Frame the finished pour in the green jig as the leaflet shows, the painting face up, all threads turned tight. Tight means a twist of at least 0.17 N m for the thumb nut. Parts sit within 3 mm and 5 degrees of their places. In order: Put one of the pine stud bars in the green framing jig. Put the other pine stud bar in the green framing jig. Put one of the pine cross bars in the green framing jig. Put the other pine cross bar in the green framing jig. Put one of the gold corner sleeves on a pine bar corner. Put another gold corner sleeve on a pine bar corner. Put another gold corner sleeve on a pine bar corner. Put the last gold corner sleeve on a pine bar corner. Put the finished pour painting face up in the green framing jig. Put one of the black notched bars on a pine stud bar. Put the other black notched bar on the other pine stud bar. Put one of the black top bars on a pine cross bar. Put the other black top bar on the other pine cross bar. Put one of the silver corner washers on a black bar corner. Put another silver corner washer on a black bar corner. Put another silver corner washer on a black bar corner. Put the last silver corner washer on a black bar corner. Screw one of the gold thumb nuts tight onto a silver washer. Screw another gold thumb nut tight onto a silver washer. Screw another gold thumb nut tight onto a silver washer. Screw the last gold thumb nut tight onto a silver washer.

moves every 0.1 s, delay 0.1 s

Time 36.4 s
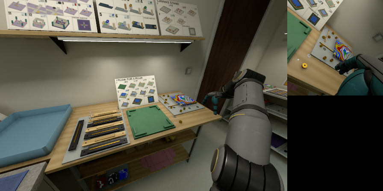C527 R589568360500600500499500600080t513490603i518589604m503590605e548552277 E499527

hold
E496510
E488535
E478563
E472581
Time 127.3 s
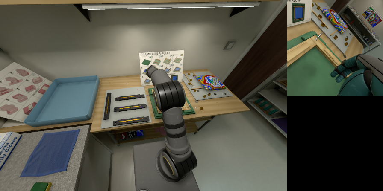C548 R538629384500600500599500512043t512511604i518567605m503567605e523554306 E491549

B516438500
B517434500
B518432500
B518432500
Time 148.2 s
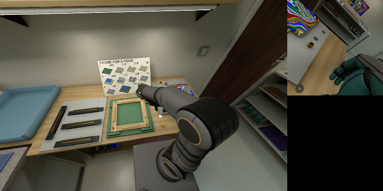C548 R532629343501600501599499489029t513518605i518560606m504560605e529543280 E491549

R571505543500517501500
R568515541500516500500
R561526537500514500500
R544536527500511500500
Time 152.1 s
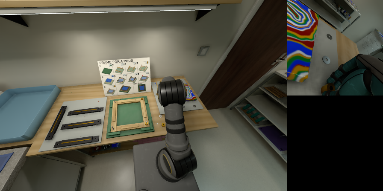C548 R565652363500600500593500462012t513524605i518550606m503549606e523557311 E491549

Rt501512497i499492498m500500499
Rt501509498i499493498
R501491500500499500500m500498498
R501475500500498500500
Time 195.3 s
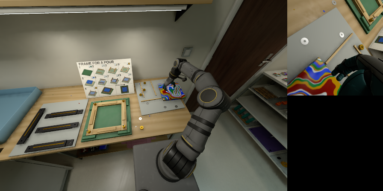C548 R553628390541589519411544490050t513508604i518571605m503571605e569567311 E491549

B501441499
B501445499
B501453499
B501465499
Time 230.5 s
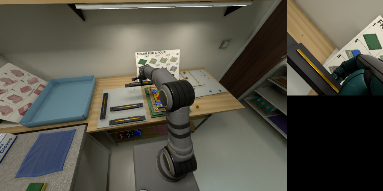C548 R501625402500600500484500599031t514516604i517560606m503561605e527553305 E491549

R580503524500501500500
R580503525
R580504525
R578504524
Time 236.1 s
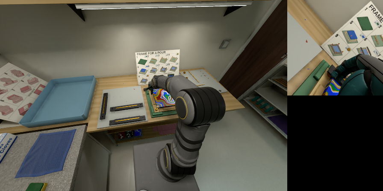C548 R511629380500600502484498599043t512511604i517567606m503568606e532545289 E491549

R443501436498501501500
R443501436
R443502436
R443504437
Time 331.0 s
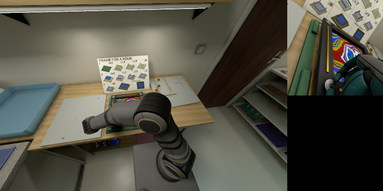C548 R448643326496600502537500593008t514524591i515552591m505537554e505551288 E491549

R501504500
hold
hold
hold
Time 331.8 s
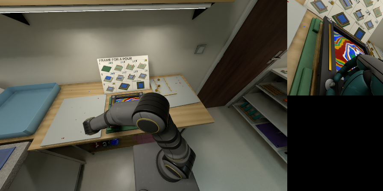C548 R448645326496600502538500592008t514524591i515552592m505537554e505552288 E491549

Rt500497500i500503500
R501497501t499494501i499508500m500499503
R501485501500499500500t500495499i499509500m500500505
R501473501500497500500m500499506
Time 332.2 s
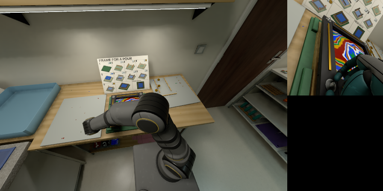C548 R448645326495600502540500592013t514520591i515555591m505537555e505552288 E491549

R501474501t500499499m500500505
R501483500
Rm500500502
hold
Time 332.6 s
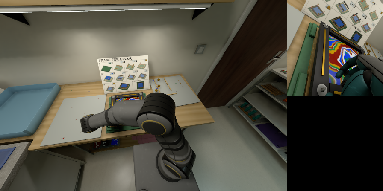C548 R448637326495600502537500593019t514517591i514562591m505536561e508550286 E491549

R501499501
hold
Rt500499501i500501502m500500501
Rt500496506i500507508m499501510
Rt501486513i501517513m499508527
Rt500477512i503523511m499532540
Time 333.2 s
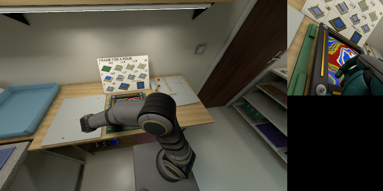C548 R448637326495600502537500593027t514513597i514569600m504536572e508550286 E491549

Rt500477507i506519505m501551533
Rt499485501i503510500m501541518
Rt499493499i504503499m501526503
Rm501512499
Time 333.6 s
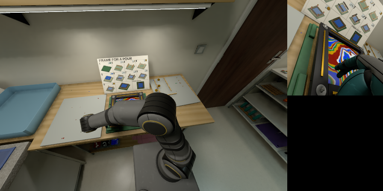C548 R448637326496600502537500593080t514491604i518588605m505583606e508550286 E491549

hold
Rm500504500
R504493501500501500500t500509501i500497500m500493500
R509480502500504500500t500511501i500491500m500488500
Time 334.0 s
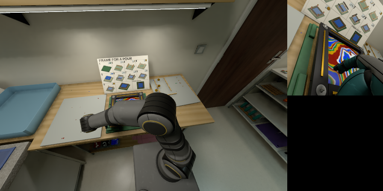C548 R448637326496600502537500593080t513491604i520584606m505589605e508549286 E491549

R523471503500509499500t500513501i500491500m500488500
R545472504499516499500t500512500m500488500
R566480506499521499500t499512500i500494499m500488500
R580489507499525499500t499512500i500491499m500488500
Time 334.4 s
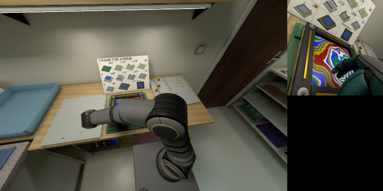C548 R459629327496600502550500587054t513507605i520575606m505573605e517546281 E491549

R586496508499528499500t500505500i500490500m500495500
R588500508499530499500t500504500i500496500m500495500
R589501508499531498500t500499500m500499500
R589501508498532498500t500504499i500499499m500497499
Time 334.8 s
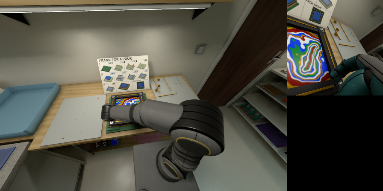C548 R483628329497600502571500570041t513513605i520566606m505566605e526543275 E491549

R589502508498532499500t500501500i500498500m500499500
R589504507498531499500t500502500m500499500
R585512507499529499500t500505500i500497500m500497500
R577526506499527499500t500501500i500499500m500499500
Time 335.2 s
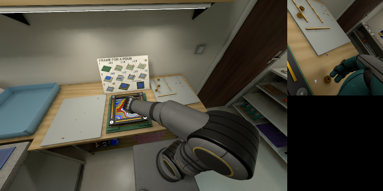C548 R511628331499600501591501542037t513514604i520565606m505564605e534542268 E491549

R562539505499524499500t500499500m500501500
R540547503499518499500m500501500
R521543502499512499500m500501500
R508528501
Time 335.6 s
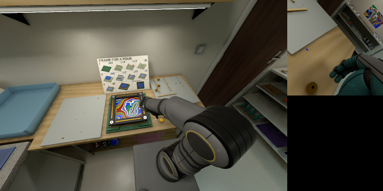C548 R530642333500600500599500516036t512515604i520564605m505564605e531542274 E491549

hold
R501504500
hold
hold
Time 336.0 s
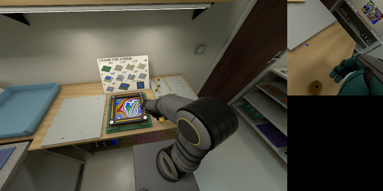C548 R530646332500600500599500514037t512514604i520564605m505564605e530543277 E491549

hold
hold
R500500501
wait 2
R501508504
R503516507500501500500
R504523508
R504524507
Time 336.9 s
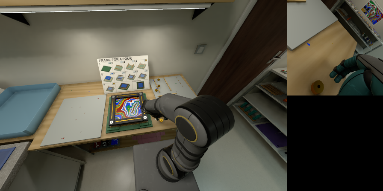C548 R531648334500600500599500514037t512514604i520564605m505564605e528544282 E491549

R503521504
R502517502
R501511501
hold
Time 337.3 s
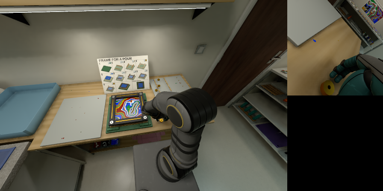C548 R531655335500600500599500513037t512514604i520564605m505564605e526545287 E491549

hold
hold
Rt500503500i500497500m500497500
Rt500505500i500495500m500495500
hold
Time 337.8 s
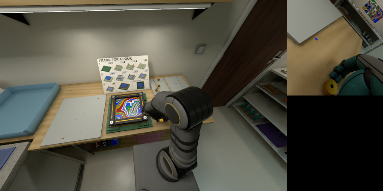C548 R531656335500600500599500513036t512515604i520564605m505564605e525545288 E491549

Rt500505500i500495500m500495500
Rt500504500i500495500m500495500
Rt500504500i500495500m500495500
Rt500505500i500494500m500495500
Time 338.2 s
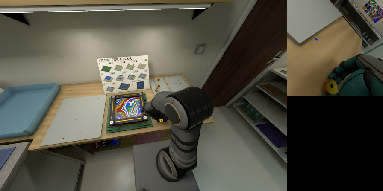C548 R531656335500600500599500513024t513520605i520557606m505557605e526545288 E491549

Rt500505500i500494500m500495500
Rt500503500i500494500m500495500
Rt500505499i500497499m500498499
Rt501514496i499495498m500496498
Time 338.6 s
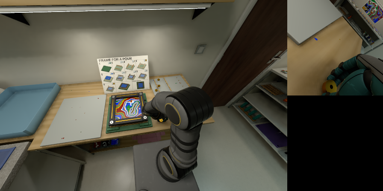C548 R532656335500600500599500513019t513521605i520553606m505553606e526545288 E491549

Rt502521493i498492496m499493496
R500500501t502522492i498491496m499492496
R501496501t502518495i499490497
R500492501t501514496i499491498m500493498
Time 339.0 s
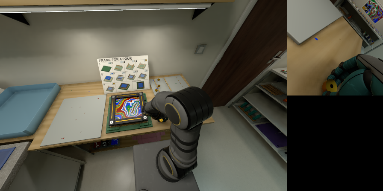C548 R531656335500600500599500513016t513524604i520554605m505552605e525545288 E491549

R501487501
R500485500
R501488500
hold
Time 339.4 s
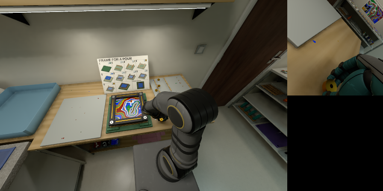C548 R531653335500600500599500514016t513524604i520554606m505552605e527544285 E491549

hold
hold
hold
R500483501500495500500
R499465501500489500500
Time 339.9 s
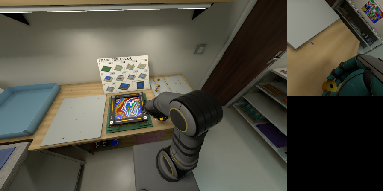C548 R531651335500600500599500513016t513524604i520554606m505552605e527544284 E491549

R491445500500480500500
R479436498500472500500
R457445495500464500500t501515496i499490497m500493497
R437463493500459500500t502517494i498489496m500492496
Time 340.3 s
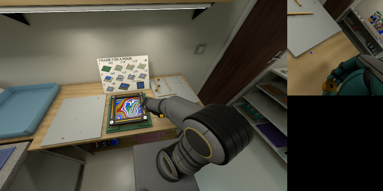C548 R527634335500600500594500535016t513524604i520554606m505552605e536543265 E491549

R422482491500457500500t502519494i498488496m500491496
R415493491500455500500t502521493
R412499490499454500500
R411502490499453500500
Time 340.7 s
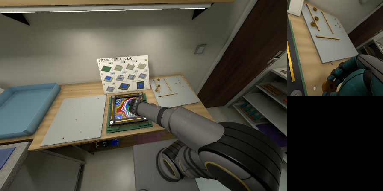C548 R503628332500600500567499575016t513523604i520553605m506552605e536543263 E491549

R410502490499454501500
R410503490499455501500
R410505490500458501500
R413509490500462501500
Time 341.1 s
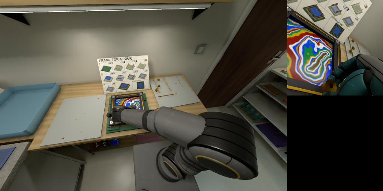C548 R478628330501600500528500596016t513524604i520553605m506552605e532542268 E491549

R428517492500470501500
R447524494499478501500
R470521497
R486514499
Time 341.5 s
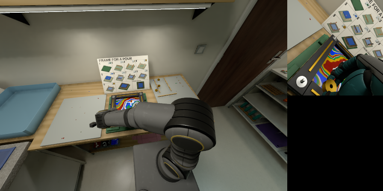C548 R453633327501600500489500599016t513524604i520553605m506552605e520544279 E491549

hold
Rt501515496i499492498m499494498
R501500501500500501500
Ri499491497
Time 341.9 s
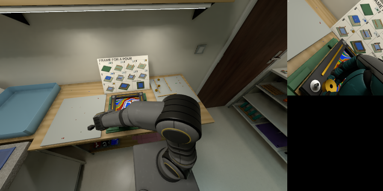C548 R450635326501600500486500599016t513523604i520553606m505552605e519545280 E491549

hold
R499501501500500501500
R495503501501500502500
R492505501502500502500
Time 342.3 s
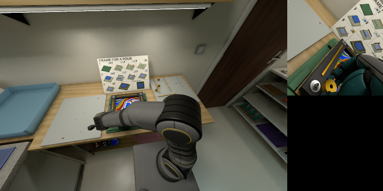C548 R450636326500600500486500599016t512523605i521553606m505552605e519545280 E491549

R491505501502500502500
R493505500
R496505500
R499505500
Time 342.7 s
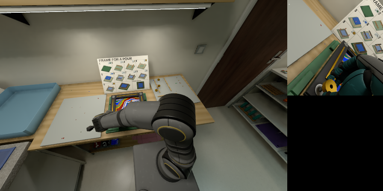C548 R447637326498600502486498599016t512523605i521553605m505552605e516546282 E491549

R501506501
R501505501
hold
hold
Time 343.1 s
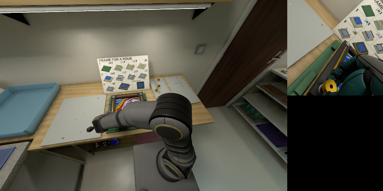C548 R447639326498600502486498599016t512523605i521553605m505552605e515546283 E491549

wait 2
R501500501
R501501501500503500500t503515495
R500501501500522500500
R500501501500544500500
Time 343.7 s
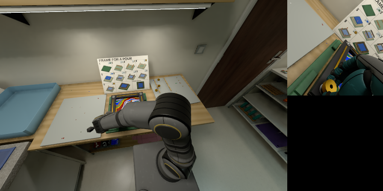C548 R447640326498600502487498599016t512523605i521553605m505552605e515546283 E491549

R500500501500561500500
R500500500500568500500t502518495i498491497m500494497
R500500500500571500500t502520494i498490497m500493497
R500500500500572500500t503522493i498489496m500492496
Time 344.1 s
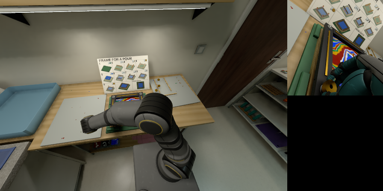C548 R447640327499600503550498587016t513523604i520552605m505551605e501554289 E491549

R500500500500572499500
R500500500500569499500
R500499500500550499500
hold
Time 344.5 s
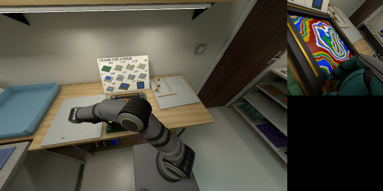C548 R447640326501600502596498527016t512523604i520552605m505552605e491565295 E491549

R501499501500511500500
R501499501t503518494i498490496m500493497
Rt503520494i497488496m500492497
Rt503518494i498489496m500493497
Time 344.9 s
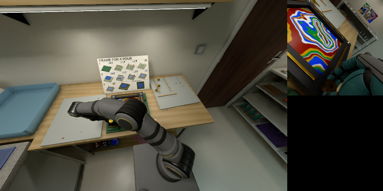C548 R447640326502600502599498511016t512523604i521553605m505552605e490567296 E491549

Rt502509498i499495499m500496499
R502500501500500501500t500500499i501500500m499500500
R503500501499500502500t500499500i500501500m500501500
R504500501499500501500t500499500i500501500m500502500
